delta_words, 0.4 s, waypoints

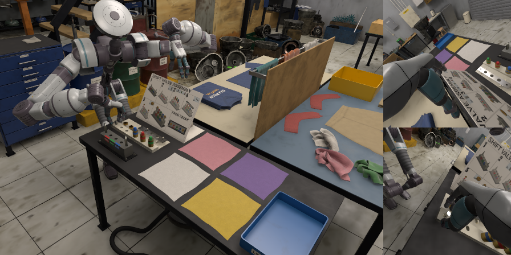R -413 894 1458, 0 100 0, 65 0 76, 35, tips 21 30 153, 30 86 154, 5 85 155. L -50 598 1546, 0 100 0, -54 0 84, 119, tips 22 14 152, 30 -130 154, 6 -130 154. Base. Camera 941, 3 53 85, 100 -5 0

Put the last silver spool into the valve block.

R down 6 tipaway 0 close 1t500501500i500498500m500498500 L right 0
